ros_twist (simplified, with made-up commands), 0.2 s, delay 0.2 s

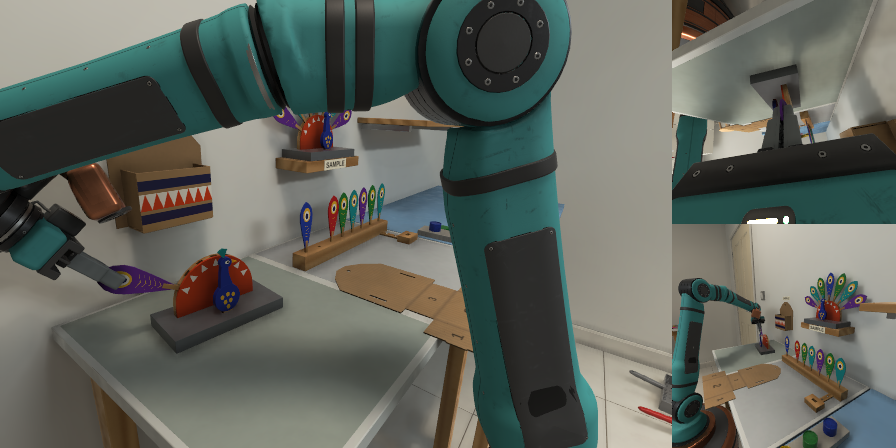R 612 272 918, -10 -68 -73, 99 -14 0, 3. Camera 98 458 1150, 55 -78 -29, -81 -59 4

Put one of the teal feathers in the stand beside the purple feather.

twist: {linear: {x: 0.000, y: 0.000, z: 0.000}, angular: {x: 0.00, y: 0.00, z: 0.00}}
gripper: {position: 0.030}
